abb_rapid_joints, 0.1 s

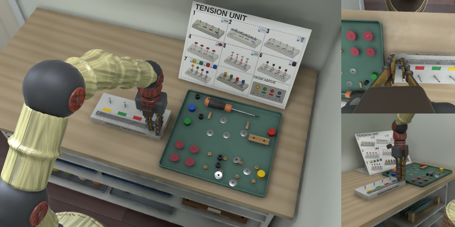R joints -9 8 33 97 0 42 167, 543 82 55, 0 0 -100, -37 93 0, 15. Torso joints 141. Camera 35 -401 1153, 44 35 -83, 60 -80 -3
MoveAbsJ [-9.0,7.6,33.5,97.1,0.0,41.6,167.2], vmax, fine, tool0;
g_MoveTo 14.8;
Set_torso [141.0];

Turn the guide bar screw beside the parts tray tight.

MoveAbsJ [-8.7,7.7,33.5,97.0,-0.1,41.6,143.0], vmax, fine, tool0;
